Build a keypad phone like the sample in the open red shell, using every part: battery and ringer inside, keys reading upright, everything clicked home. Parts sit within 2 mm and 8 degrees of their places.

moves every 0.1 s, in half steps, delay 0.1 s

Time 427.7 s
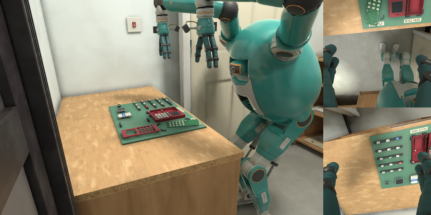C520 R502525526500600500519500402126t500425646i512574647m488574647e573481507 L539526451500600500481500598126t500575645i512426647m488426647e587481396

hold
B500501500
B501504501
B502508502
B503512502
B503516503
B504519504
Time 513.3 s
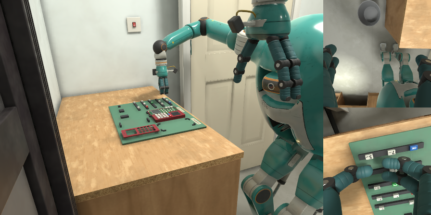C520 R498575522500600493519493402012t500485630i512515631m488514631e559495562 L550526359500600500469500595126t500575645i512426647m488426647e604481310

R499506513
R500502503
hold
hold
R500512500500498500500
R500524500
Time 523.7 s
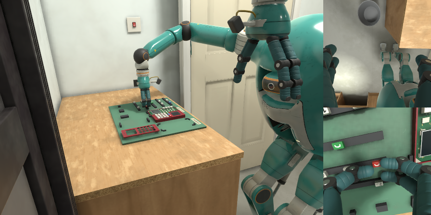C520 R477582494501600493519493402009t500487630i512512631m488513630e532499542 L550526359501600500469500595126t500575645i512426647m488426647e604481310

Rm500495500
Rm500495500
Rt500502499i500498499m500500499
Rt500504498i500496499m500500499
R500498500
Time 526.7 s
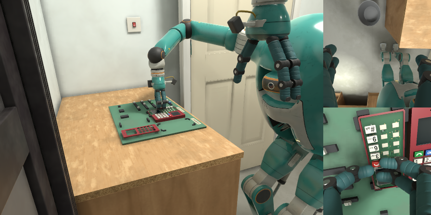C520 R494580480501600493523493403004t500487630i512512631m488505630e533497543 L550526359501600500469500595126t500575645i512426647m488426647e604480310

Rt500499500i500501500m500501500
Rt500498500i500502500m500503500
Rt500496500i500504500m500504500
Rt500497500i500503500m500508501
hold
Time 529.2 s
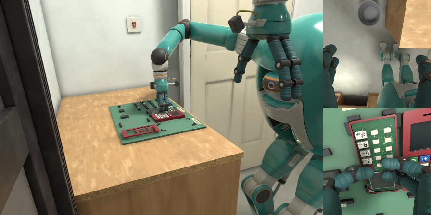C520 R496581478499600499522499403011t500486626i512514630m488514631e531498540 L550526359500600500469500595126t500575645i512426647m488426647e604480310

hold
Rt500496507
R500512500
R500496500t500495508e502494499
R498478504t500495508e507486503
R489466527499500498500t500495506
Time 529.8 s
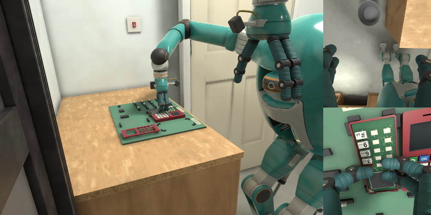C520 R496580477499600499523499403011t500486629i512514630m488514631e531497540 L550526359501600500469500595126t500575645i512426647m488426647e604481310

R479464551496502498500t500499500
R470476572496504498500t500502496
R465486583497504500500t500503496
R465494586497504500500t500502497
R465498583497504500500
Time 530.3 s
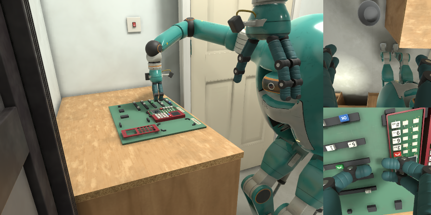C520 R491574490500600497521497402014t500483631i512514630m488514631e538495548 L550526359500600500469500595126t500575645i512426647m488426647e604480310

R467502579497502500500
R470506572497502500500
R475510559497502500500
R480510548
R485510535
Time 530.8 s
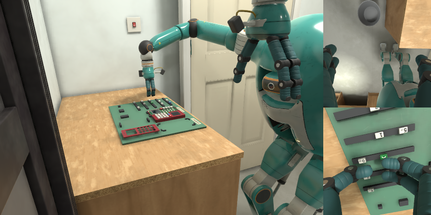C520 R481574513501600493518493402013t500484629i512514630m488514631e543497553 L550526359500600500469500595126t500575645i512426647m488426647e604480310

R490510521
R495506511
hold
hold
hold
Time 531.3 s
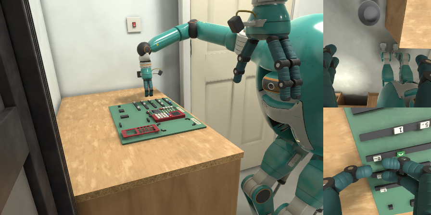C520 R479576518501600493518493402013t500484629i512514630m488514631e544497553 L550526359501600500469500595126t500575645i512426647m488426647e604480310

R500512497
R500524497500498500500
R500524497500496500500
R500518500500496500500
R500512500
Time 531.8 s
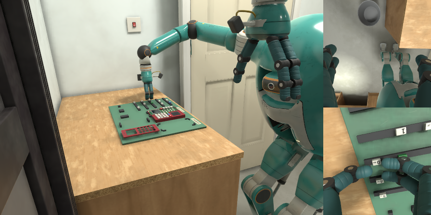C520 R479580518501600493520493402013t500484629i512514630m488514631e543498552 L550526359501600500469500595126t500575645i512426647m488426647e604480310

R500508500e497494495
hold
hold
hold
Rt500504500i500496500m500496500
Rt500505500i500495500m500495500
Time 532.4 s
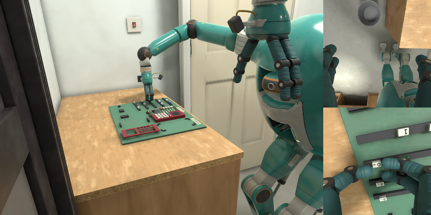C520 R479582518501600493520493402013t500484629i512514630m488514631e542498552 L550526359501600500469500595126t500575645i512426647m488426647e604481310

Rm500495500
Rt500499500i500499500m500495500
Rm500495500
Rt500500499m500500499
Rt500503499i500497499m500499499
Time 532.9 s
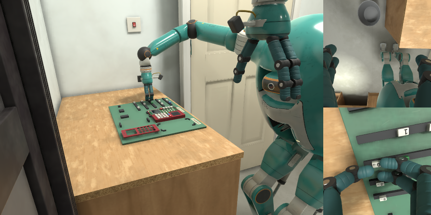C520 R479582518501600493520493402006t500486630i512512631m488507631e542498552 L550526359501600500469500595126t500575645i512426647m488426647e604481310

Rt500504498i500496498
Rt500504498m500499499
R500494500
R500486500
R500480500m500499500
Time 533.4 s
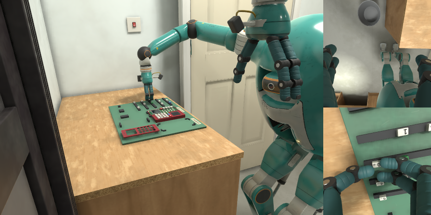C520 R479581518501600493520493402005t500487630i512512631m488506629e542498552 L550526359501600500469500595126t500575645i512426647m488426647e604481310

R500480500
R500488500
hold
hold
R511494488
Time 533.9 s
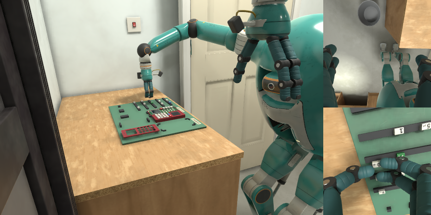C520 R479577518501600493520493402004t500487630i512512631m488506629e543497552 L550526359501600500469500595126t500575645i512426647m488426647e604481310

R522490472
R532488455500498500500
R540488443
R550490431
R556494427
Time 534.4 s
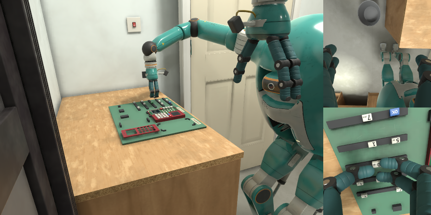C520 R487575507501600494521493402004t500487630i512512631m488506629e544496553 L550526359501600500469500595126t500575645i512426647m488426647e604481310

R557498424
R557502424500498500500
R551506430
R545508439499498498500e481496484
R534510454e482492481
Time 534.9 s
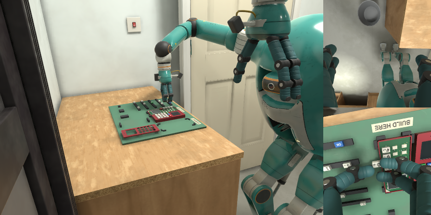C520 R502575487501600494522494403004t500487630i512512631m488506629e542496551 L550526359501600500469500595126t500575645i512426647m488426647e604481310

R524512468e485498486
R515516482
R507518493
R502516499
R500510500
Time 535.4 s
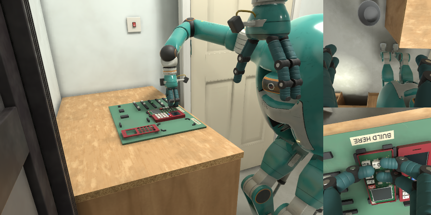C520 R507579480502600494522494403004t500487630i512512631m488506629e538495547 L550526359501600500469500595126t500575645i512426647m488426647e604481310

hold
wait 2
Rt500502499i500498499
Rt500500499i500499500
Rt500498500i500502500m500502500
Rt500497500i500503500m500503500
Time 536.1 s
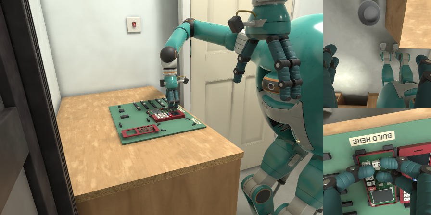C520 R507580480502600494522493403004t500487629i512512631m488506629e538496547 L550526359501600500469500595126t500575645i512426647m488426647e604481310

Rt500497500i500504500m500506500
Ri500502500m500507501
hold
Ri500499499
R500498500
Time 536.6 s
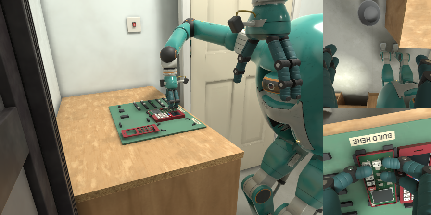C520 R507580480502600494522493403012t500484629i512515631m488512630e538496547 L550526359501600500469500595126t500575645i512426647m488426647e604481310

R500492500
R504484492
R512480479m500501500
R514484478t500501500
R506494488
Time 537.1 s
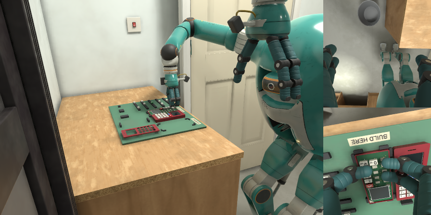C520 R509577478502600493522493403013t500484629i512515630m488514630e538495547 L550526359501600500469500595126t500575645i512426647m488426647e604481310

hold
hold
hold
R500510500
R500518500
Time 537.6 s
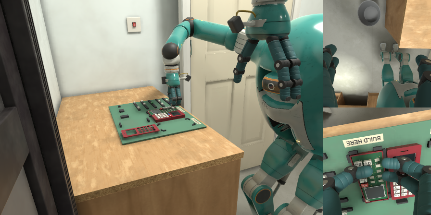C520 R510576477502600494523493403012t500485629i512515630m488514630e537495546 L550526359501600500469500595126t500575645i512426647m488426647e604481310

R500518500
R500514500
R500514500
R501514502
R501518502
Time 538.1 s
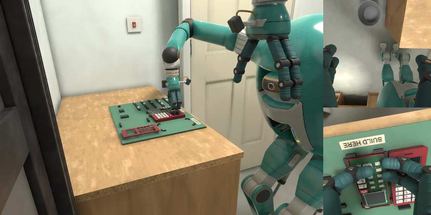C520 R509580477501600494522493403011t500486628i512515630m488514630e536496545 L550526359500600500469500595126t500575645i512426647m488426647e604481310

R501520502t500498503
R501518502t500496505
Rt500495506
Rt500494507
Rt500493508
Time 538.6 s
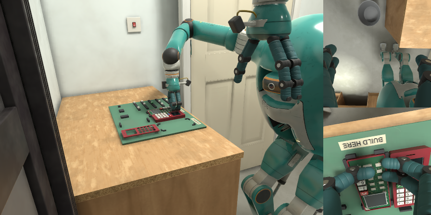C520 R509581477501600494522494403009t500488625i512515630m488514630e536497545 L550526359500600500469500595126t500575645i512426647m488426647e604481310

R501512502t500492508
R502494503t500491509
R496474508t500491509
R472466522t500492506
R446470538t500500499
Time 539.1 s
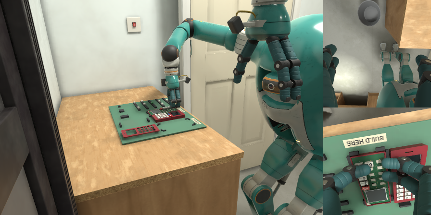C520 R509579478502600494522494403016t500481633i512515630m488514630e537496546 L550526359501600500469500595126t500575645i512426647m488426647e604481310

R428480550498502501500t500504496
R421488555t500505495
R420494556500502500500e498496497
R420496556
R420498556
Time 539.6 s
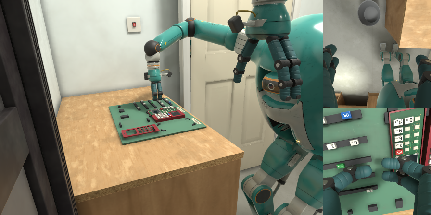C520 R487573493501600493521492403014t500484630i512515630m488514630e539495548 L550526359500600500469500595126t500575645i512426647m488426647e604481310

R421504555501502502500t500501500
R425506553
R429506549
R439508542
R452508533
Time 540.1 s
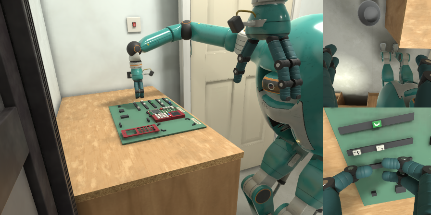C520 R468574506501600493520492402013t500484630i512515630m488514630e533498543 L550526359500600500469500595126t500575645i512426647m488426647e604481310

R466510524
R477508516
R489504508
hold
hold
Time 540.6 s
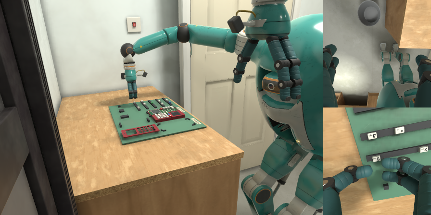C520 R460576512501600493520493402013t500484630i512515630m488514630e529502539 L550526359501600500469500595126t500575645i512426647m488426647e604481310

R500500500
R498502501
R500512500
R500522500
R500524500
R500520500
